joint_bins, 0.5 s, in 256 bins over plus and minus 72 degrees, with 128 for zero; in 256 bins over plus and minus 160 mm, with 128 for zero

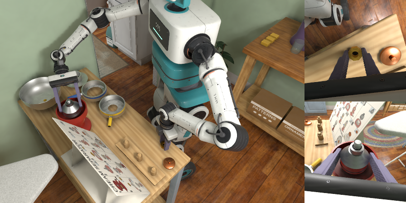R joints 74 23 -96 52 -28 53 88, 587 8 162, 1 86 -50, 100 -2 0, 81. L joints 46 74 -100 137 -139 67 77, 207 275 13, 0 0 -100, -4 100 0, 37. Torso joints 393. Base. Camera 512 805 1001, -27 -61 -74, -93 37 3

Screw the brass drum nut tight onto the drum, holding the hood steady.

128 128 128 128 128 128 128 141 146 121 139 135 153 147 144 0 127 128 128 128
